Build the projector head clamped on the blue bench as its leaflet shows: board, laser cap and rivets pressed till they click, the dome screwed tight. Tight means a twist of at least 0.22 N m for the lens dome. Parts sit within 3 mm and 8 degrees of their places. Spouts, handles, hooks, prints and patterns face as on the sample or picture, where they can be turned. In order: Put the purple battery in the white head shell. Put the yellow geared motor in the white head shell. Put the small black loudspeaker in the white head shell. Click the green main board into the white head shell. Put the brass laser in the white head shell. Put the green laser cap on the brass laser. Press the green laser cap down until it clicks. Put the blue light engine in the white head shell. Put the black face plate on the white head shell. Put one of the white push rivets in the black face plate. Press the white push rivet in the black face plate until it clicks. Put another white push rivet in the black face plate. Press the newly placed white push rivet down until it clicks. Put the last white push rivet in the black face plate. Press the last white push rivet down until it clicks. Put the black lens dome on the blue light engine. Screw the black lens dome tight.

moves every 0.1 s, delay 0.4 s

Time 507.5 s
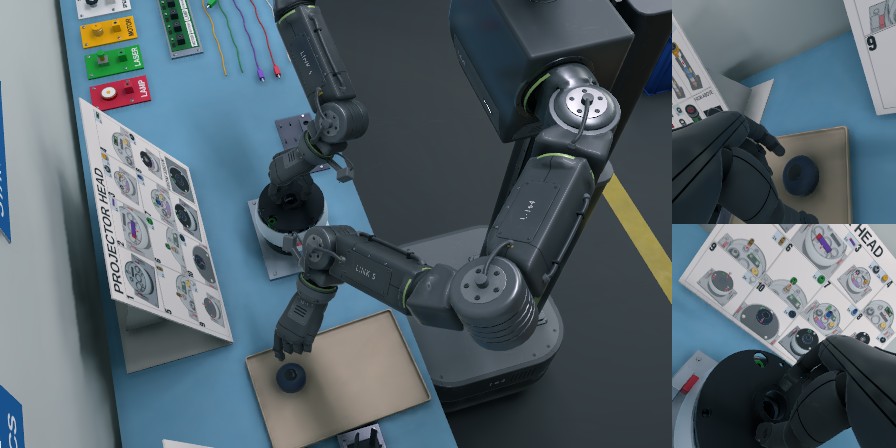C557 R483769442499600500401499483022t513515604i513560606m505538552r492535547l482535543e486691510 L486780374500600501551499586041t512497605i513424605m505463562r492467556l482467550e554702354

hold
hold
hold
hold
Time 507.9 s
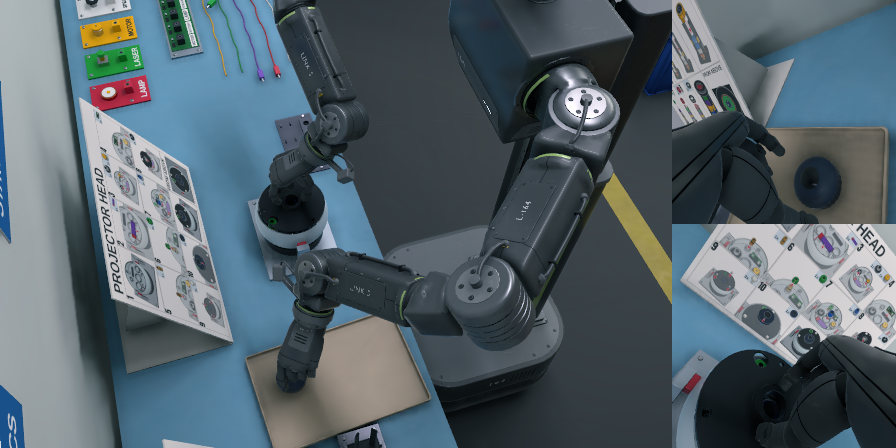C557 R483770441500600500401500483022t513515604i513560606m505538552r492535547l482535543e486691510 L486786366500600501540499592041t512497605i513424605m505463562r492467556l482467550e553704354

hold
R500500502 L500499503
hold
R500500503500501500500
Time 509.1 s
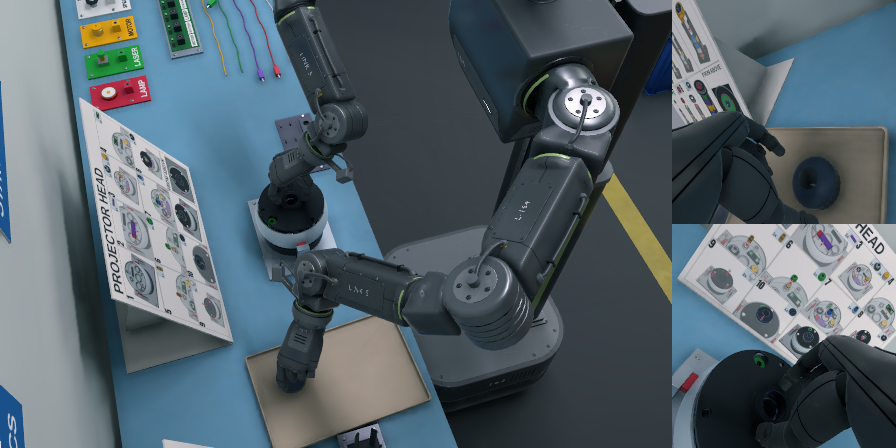C557 R483770442500600500401500484022t513515604i513560606m505538552r492535547l482535543e486691510 L486786367500600500540500592041t512497605i513424605m505463562r492467556l482467550e552704354

R500505501
R501505501
R501505501
R501504501
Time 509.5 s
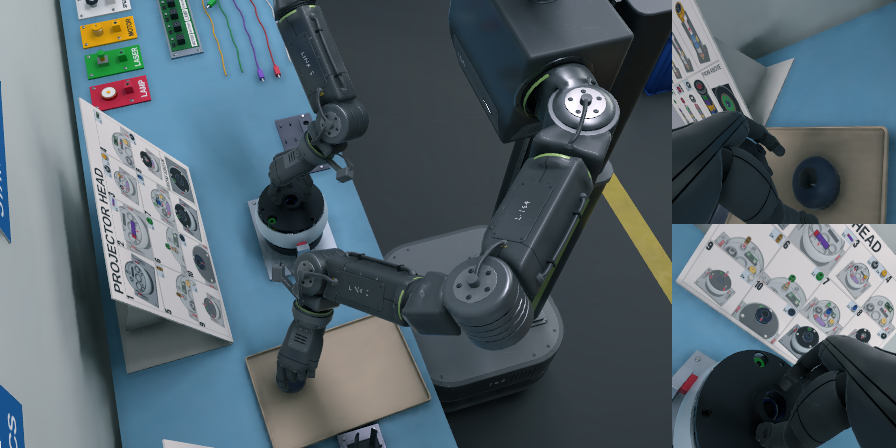C557 R483771442499600498401499485022t513515604i513560606m505538552r492535547l482535543e486689509 L486786367500600500540500592041t512497605i513424605m505463562r492467556l482467550e552704354

hold
hold
R501500501
hold
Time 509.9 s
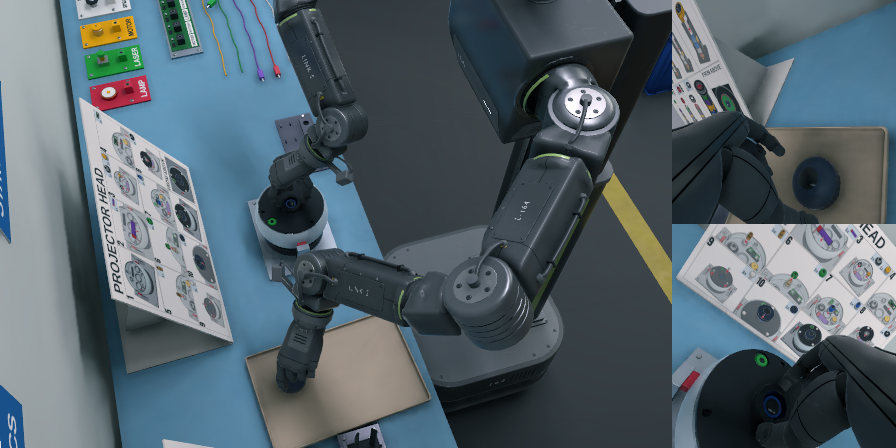C557 R483773442499600498401498485022t513515604i513560606m505538552r492535547l482535543e486689509 L486786367500600500540500592041t512497605i513424605m505463562r492467556l482467550e552704354

hold
R500500502
R500500503
hold
R501500501
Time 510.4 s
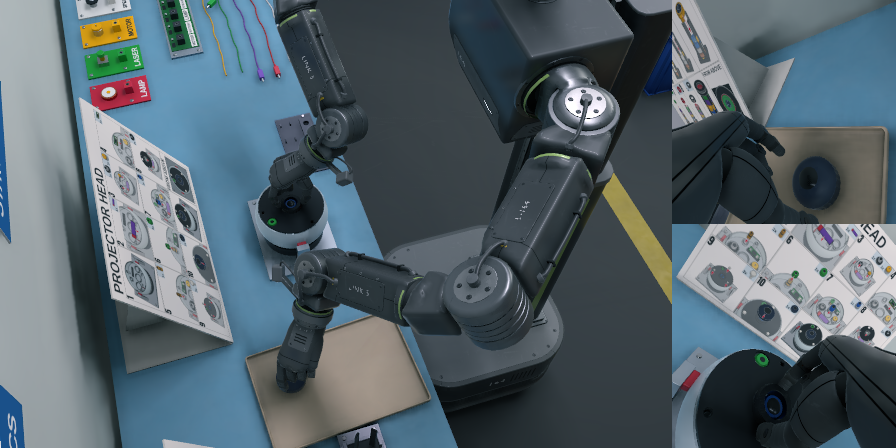C557 R483773442499600498401498485022t512515604i513560606m505538552r492535547l482535543e486690508 L486786367500600500540500592041t512497605i513424605m505463562r492467556l482467550e552704354

hold
hold
hold
Rt501507499i500494498r500501500
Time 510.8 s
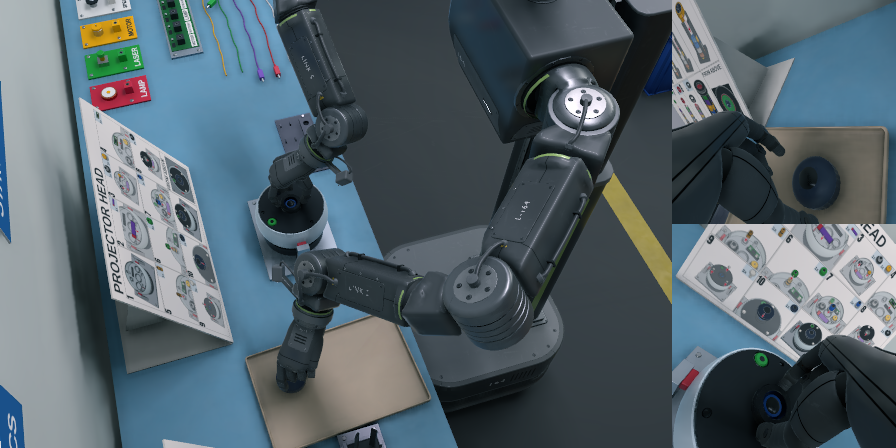C557 R482773443499600498401499485022t512515604i513560606m505538552r492535547l482535543e486690509 L486786367500600500540500592041t512497605i513424605m505463562r492467556l482467550e552704354

Rt500502500i500498500
Rt500499500i500501500r500499500
R501498501t500498500r500499500
R501488503500499500500t500498500i500501500
R503479508501495500500t500503500i500497499m500498510r500499508l501498507
R507477522503482501500t501508499i501492498m500498509r500499507l501498506e499475529
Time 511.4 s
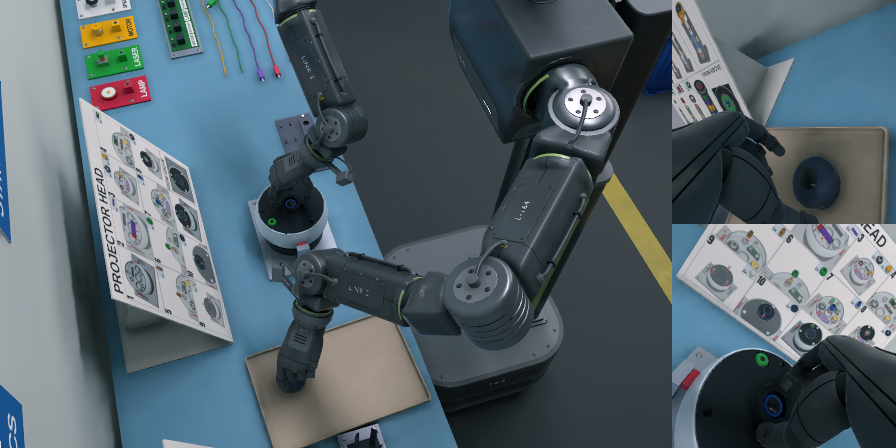C557 R483773442499600498401499485023t512514604i512561606m505538552r492536547l482535543e486690509 L486786366500600500540500592041t512497605i513424605m505463562r492467556l482467550e552704354

R512483538505467502500t501511499i501489498m500499504r500500503l500499503e500472548
R516494550507455503500t500501500i500500501m500501503r500500503l500500502e501485567
R518503555508449503500t499503500i499499501r500500502e505507584
R519511555507448505500t499502501m500500503e512526591
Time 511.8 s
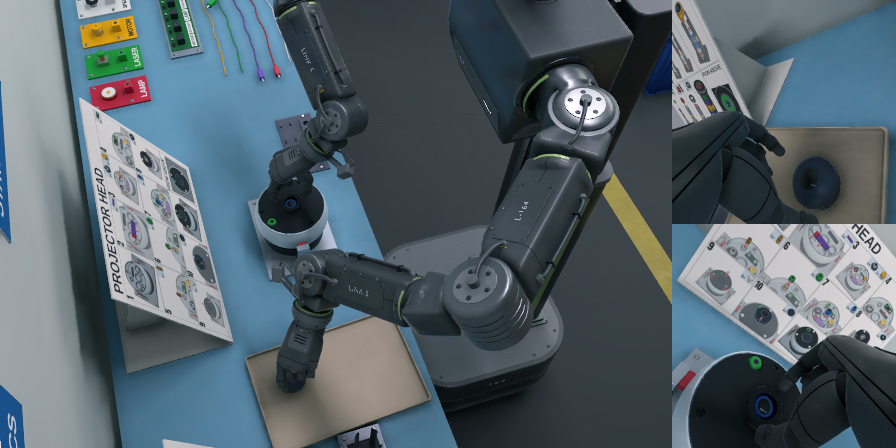C557 R483769444499600499402499481022t512514604i513561605m505536557r492534551l482534546e486688510 L486786366500600500540500592041t512497605i513424605m505463562r492467556l482467550e552704354

R518517555506447506500e522531592
R518523553505447507500t500499500i500499500e530530584 L501499501
R517527551504448508500t501504499i501494499m500500499r500500499e534522572
R515529543502454507500t500502500i500499500m500501500r500501500e530517552
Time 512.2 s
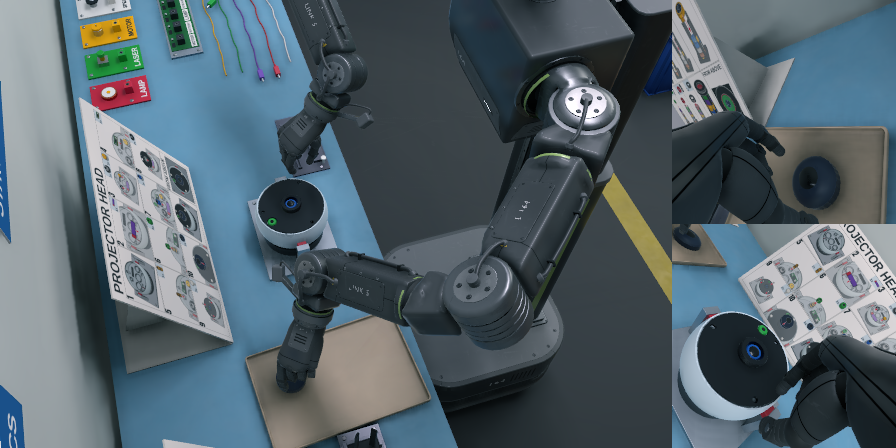C557 R488767461494600505426499433014t513520604i513556605m505537562r492533555l482533549e487682532 L486786367500600500540500592041t512497605i513424605m505463562r492467556l482467550e552704355

R511530534501462506500t500505499i500497499m500500499r500500499e521511532
R507526522500475504500t501508498i501494498m500500498r500500498l500500498e511510516
R504521512500487502500t500499500i500502500m500500501r500500501l500500501e506511507
R502513505500495500500t500498501m500500501r500500501e502509503
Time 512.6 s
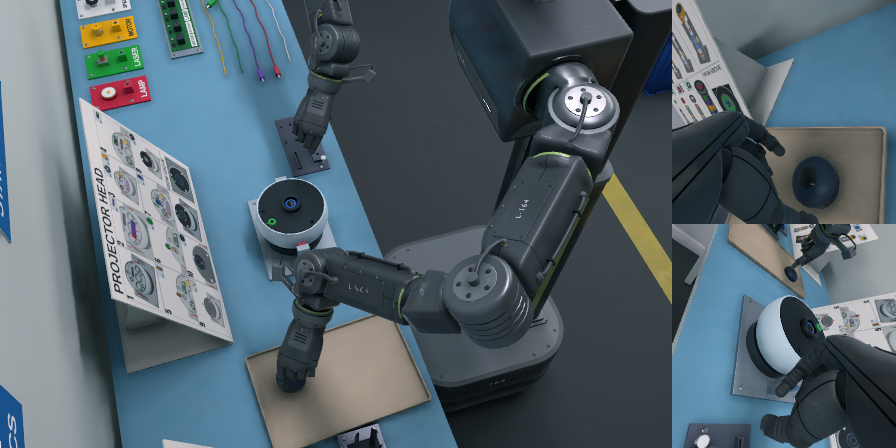C557 R494775479482598504482500402009t513523604i513552605m505536562r492534555l482533550e496692562 L486786367500600500540500592041t512497605i513424605m505463562r492467556l482467550e552704355

Rl500500501
Rt500498501
hold
hold
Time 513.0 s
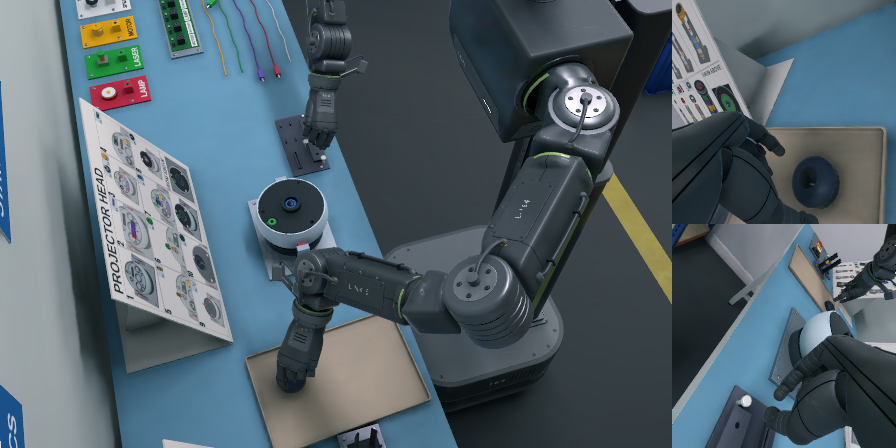C557 R496784486477597497511500401004t513527603i513550604m505537561r492534555l482533549e503697571 L486786367500600500540500592041t512497605i513424605m505463562r492467556l482467550e552704354

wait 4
R501500499
hold
hold
hold
R504508497
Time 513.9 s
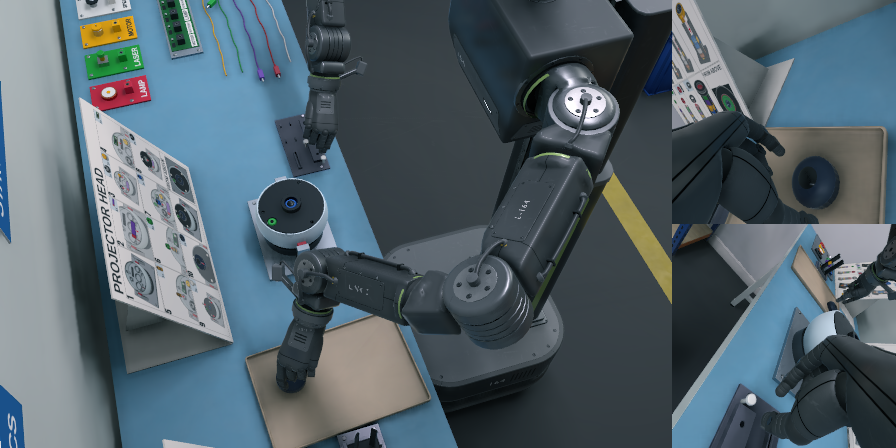C557 R496784486478597497511500401009t513524605i513554605m505537562r492534555l482533550e503698571 L486786367500600500540500592041t512497605i513424605m505463562r492467556l482467550e552704354

R506517495e500523497
R505523495
R503522498t500504500i500500501
R502514500t500506500i500497501
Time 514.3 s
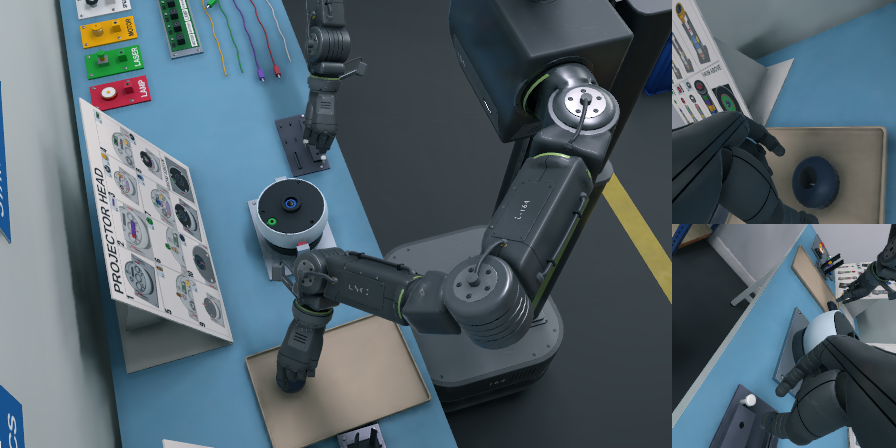C557 R496785486478597497511500401009t513524605i513554605m505537562r492534555l482533550e503698571 L486786367500600500540500592041t512497605i513424605m505463562r492467556l482467550e552704354

Rt500506500
Rt500506500i500494500
R501500500t500505500i501493500
Rt500502499i500496499
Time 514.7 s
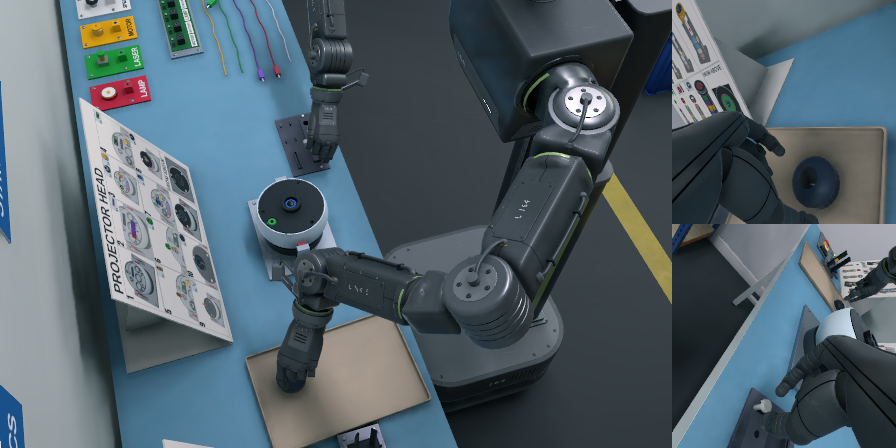C557 R498791484478597498511500401009t513524605i513554605m505537562r492534555l482533550e503706570 L486786367500600500540500592041t512497605i513424605m505463562r492467556l482467550e552704355

R501498500t500505498i501494498m500500498r500500499l500500499
R501488499m500500497r500500498l500500498
R501476496500501501500t501509498i501493498
R500462484500504501500t501508498m500500497r500500498l500500498e497489498
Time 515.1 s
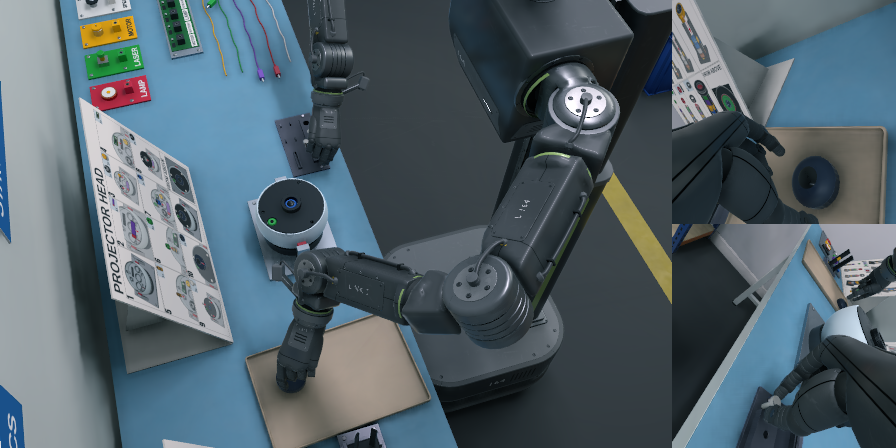C557 R498793484478597497511500401001t513530605i513551606m505537562r492534555l482533550e503707569 L486786367500600500540500592041t512497605i513424605m505463562r492467556l482467550e552704355

R499453469500507500500e489490487
R497452453500509500500
R496456443500511500500m500500499r500501498l501500499
R496463435500512500500
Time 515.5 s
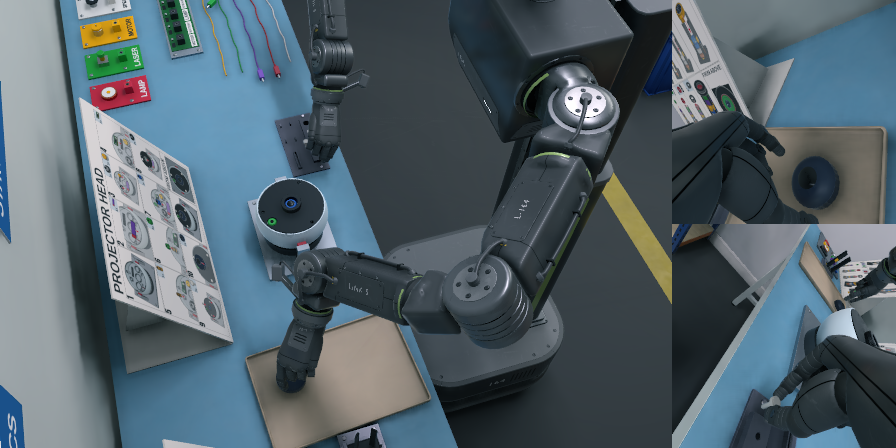C557 R498789484477597498511500401001t512530605i513549606m505537560r492534554l482533548e503705570 L486786367500600500540500592041t512497605i513424605m505463562r492467556l482467550e552704355

R496469431499512500500
R496478429499512500500e475499426
R496486431499511501500
R497497442499509501500
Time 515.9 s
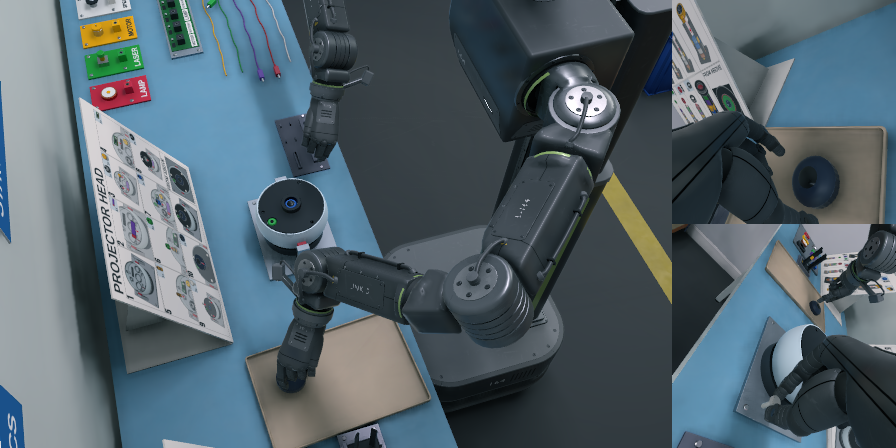C557 R496774470477597500501501400000t513530605i513550606m506537558r492534552l482533547e496702561 L486786367500600500540500592041t512497605i513424605m505463562r492467556l482467550e552704355

R498506456499506501500
R499513474499504501500
R499515487
R500511496
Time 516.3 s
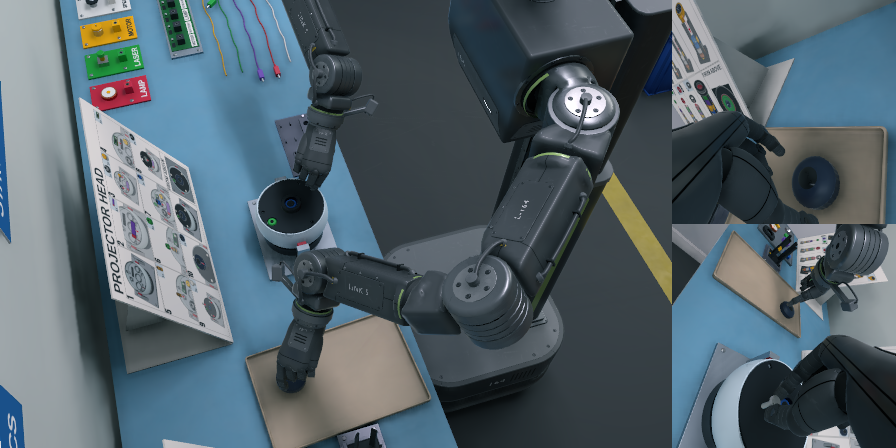C557 R494765445478597504486501401000t513530605i513550606m506537558r492535551l482533546e487702536 L486786367500600500540500592041t512497605i513424605m505463562r492467556l482467550e552704355

hold
hold
hold
R500500502
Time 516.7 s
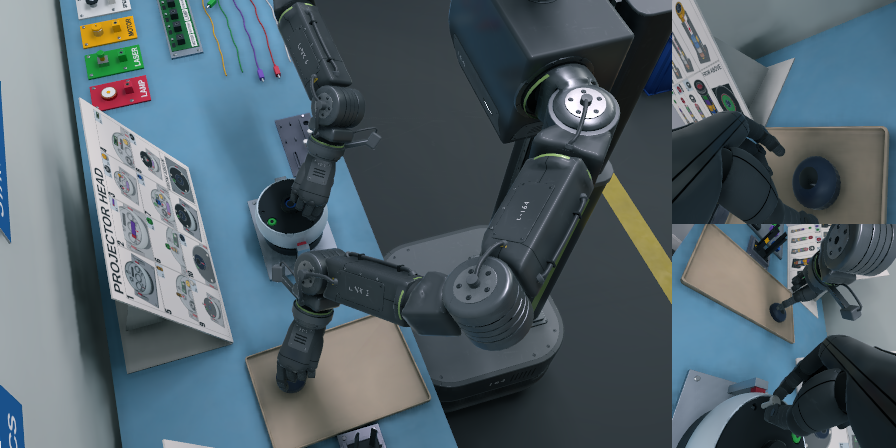C557 R493768433478597505480501402000t513530605i513550606m506537558r492535551l482533546e486706523 L486786367500600500540500592041t512497605i513424605m505463562r492467556l482467550e552704355

R500500502499500500500
R499502504494500499500
R499503506490500498500
R499505506491500499500
R500506504
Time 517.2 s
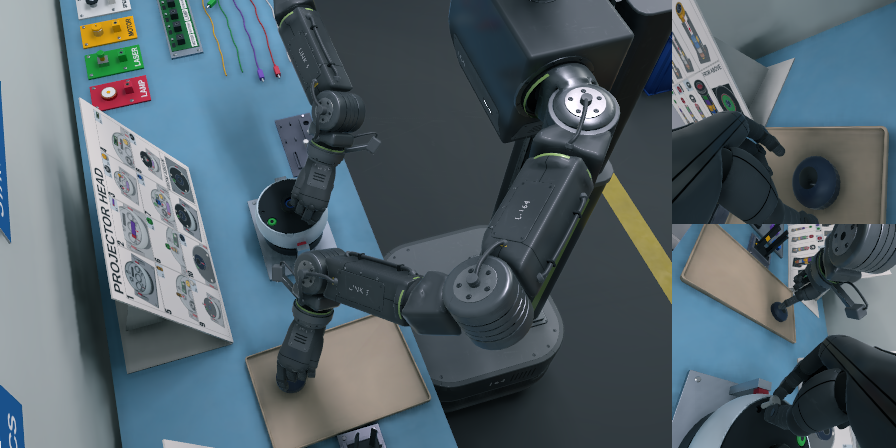C557 R493770432477597505480500402000t513530605i513550606m506537558r492535551l482533546e486708523 L486786367500600500540500592041t512497605i513424605m505463562r492467556l482467550e552704354

R500505501
R500504500
R500503500
R501503501
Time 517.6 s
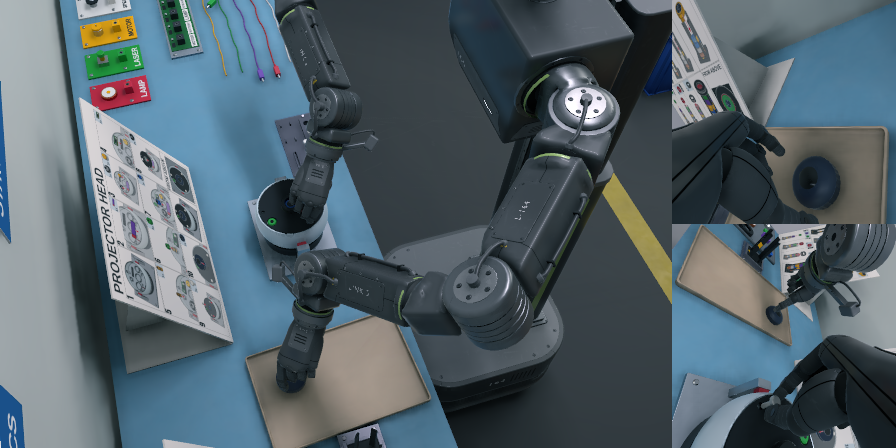C557 R493771433479598496480492402000t513530605i513550606m506537558r492535551l482533546e487711528 L486786367500600500540500592041t512497605i513424605m505463562r492467556l482467550e552704354

hold
hold
hold
hold
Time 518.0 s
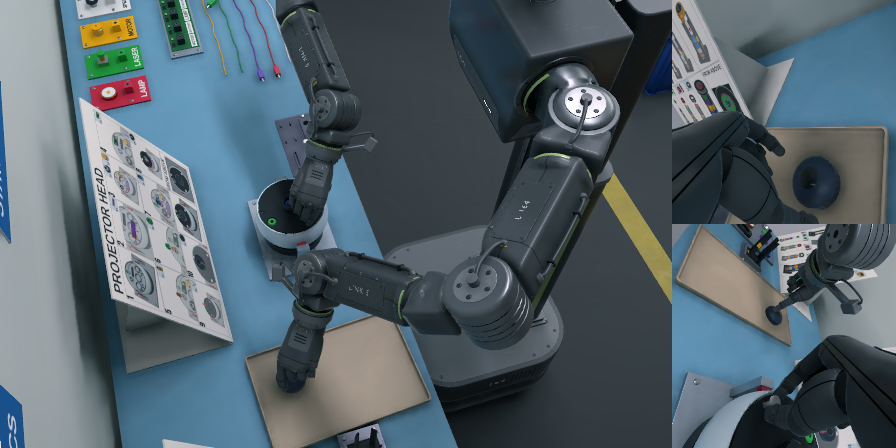C557 R492772433478598495480491403000t513530605i513550606m506537558r492535551l482533546e487713529 L486786367500600500540500592041t512497605i513424605m505463562r492467556l482467550e552704355

hold
R501500502
hold
hold
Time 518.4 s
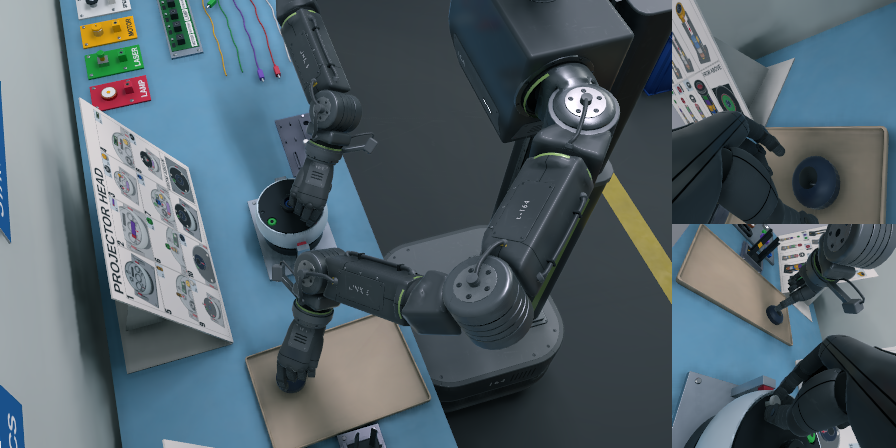C557 R492773433478598495480491403000t513531605i513550606m506537558r492535551l482533546e487713529 L486786367500600500540500592041t512497605i513424605m505463562r492467556l482467550e552704355

hold
Rt501503499i501496499
Rt500499500i500499500
Ri500501500
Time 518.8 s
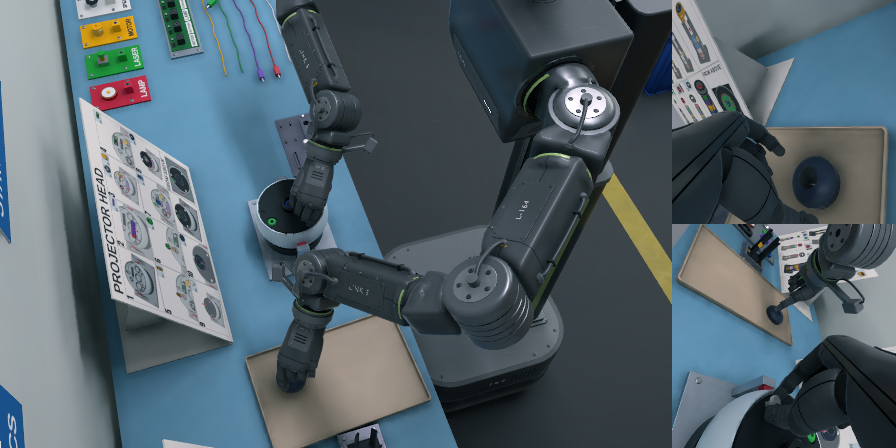C557 R493773434478598495480491403000t513531605i513550606m506537558r492535551l482533546e487713529 L486786367500600500540500592041t512497605i513424605m505463562r492467556l482467550e552704355

R500499501500499499500t500498500i500502500
R500496501502499497500t500497500
R500493502505500495500t500497500i499503500e496482493
R501492504508500494500t500495500i499504499m500500502r500500502l500500501
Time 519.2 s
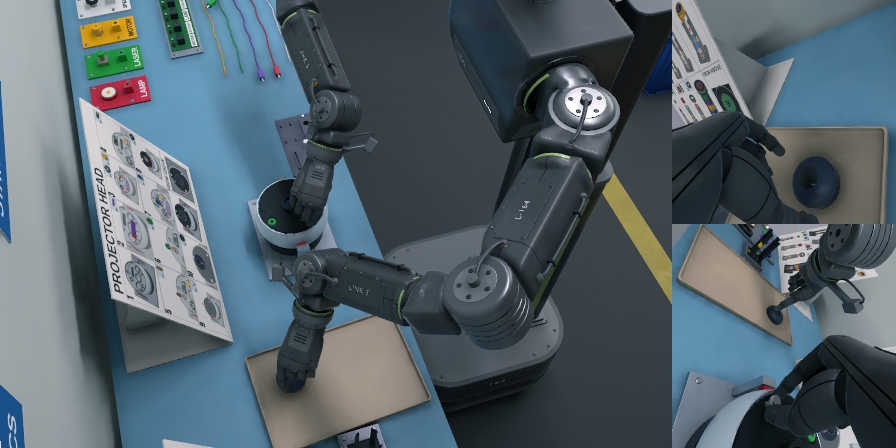C557 R493773434478598495480491403001t512530605i513551606m506537558r492535551l482533546e487713529 L486786367500600500540500592041t512497605i513424605m505463562r492467556l482467550e552704355

R501493506509500493500i499503499r500499502
R501497506509500493500i500501499r500499503l500500503
R501501506508500493500m500500502r500500502l500499502
R500504505506500496500r500500502l500500501
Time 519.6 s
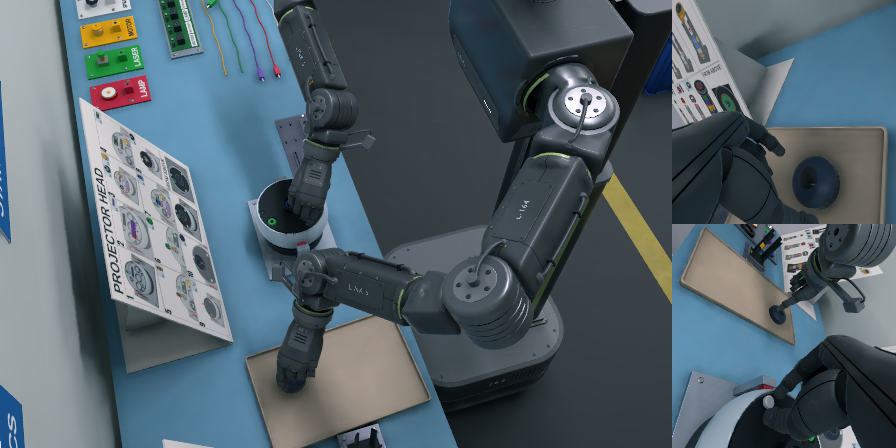C557 R492772434482598499480495402005t512527605i513553606m506537558r492535551l482533546e487711528 L486786367500600500540500592041t512497605i513424605m505463562r492467556l482467550e552704355

R501506503503500498500m500500502l500500501
R501506502
R501508502
R501511502m500500501
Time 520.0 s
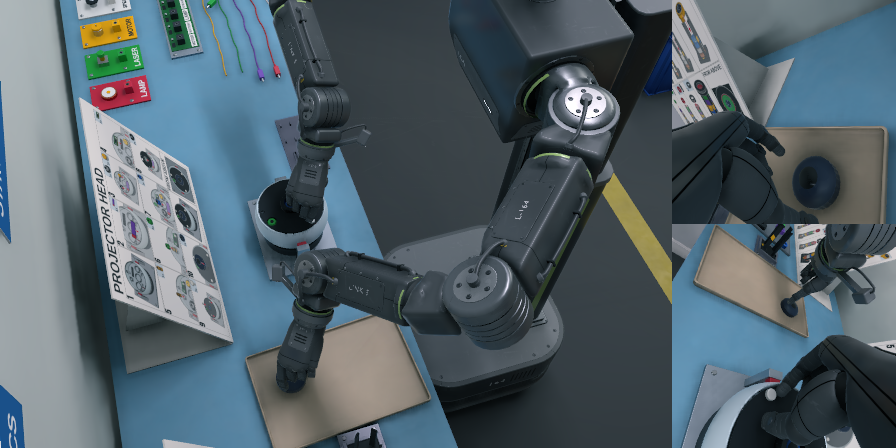C557 R493771436491599509480507402009t512524605i513555605m506537560r492534554l482533549e486704526 L486786367500600500540500592041t512497605i513424605m505463562r492467556l482467550e552704355

R501513502i500500501
R501515503
R501516504i499502502
R502516505
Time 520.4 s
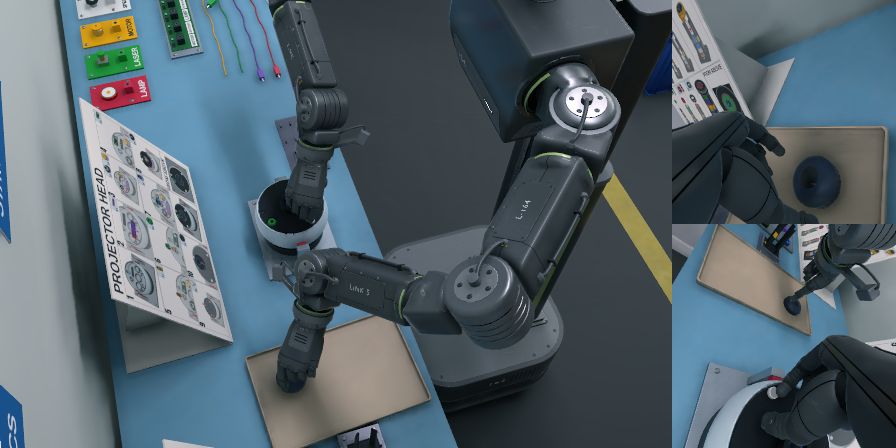C557 R493772436491599510480508402009t512524605i513554604m506537562r492534555l482533550e486704525 L486786367500600500540500592041t512497605i513424605m505463562r492467556l482467550e552704355

Ri499504503
Ri499505503
Ri499506503
Ri499507502
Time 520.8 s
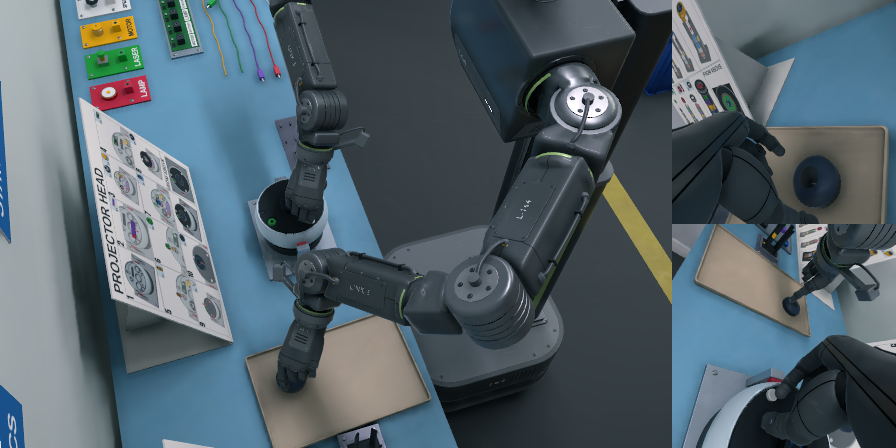C557 R493772435491599508480506402008t512524605i513551604m506537562r492534555l482533550e486705525 L486786367500600500540500592041t512497605i513424605m505463562r492467556l482467550e552704355

R501515505i499508502
R501505505
R501493507503499499500i499509502
R500479515502496500500i499508501e499480513
R498468526500491502500i500506500e500470528
R497472545499485503500i500498499
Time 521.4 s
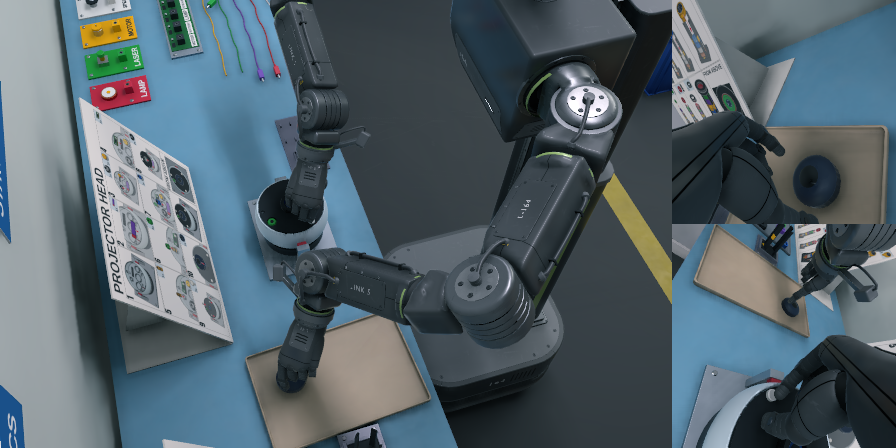C557 R493772435491599508480506402008t512524605i513551605m506537562r492534555l482533550e486705525 L486786367500600500540500592041t512497605i513424605m505463562r492467556l482467550e552704355

R496485561498481504500i500495499
R494501571498479504500i500495499
R494513573497478503500
R494522572497478503500e531498564 Le498501502
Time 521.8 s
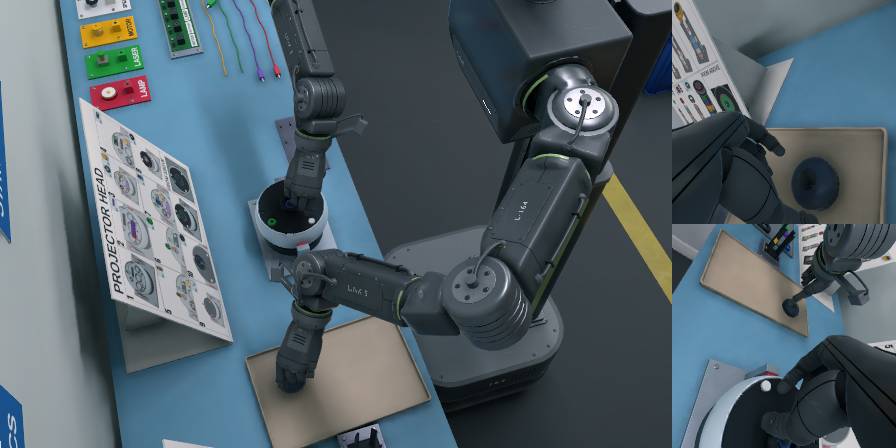C557 R492766440490599509484508402012t512524605i512560607m506537562r492534555l482533550e486700530 L486786366500600500540500592041t512497605i513424605m505463562r492467556l482467550e552704355

R494527569496478503500
R494531566496478503500
R494534562496479503500
R495531551497484502500
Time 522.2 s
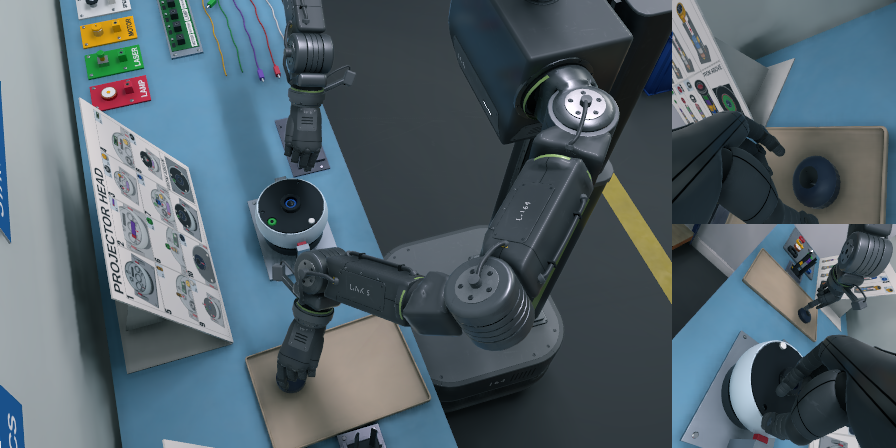C557 R490765463484599503509505400010t512524605i512555606m506537562r492534555l482533550e492695554 L486786367500600500540500592041t512497605i513424605m505463562r492467556l482467550e553705354

R497527538498488502500
R498521524
R500517515
R500510507
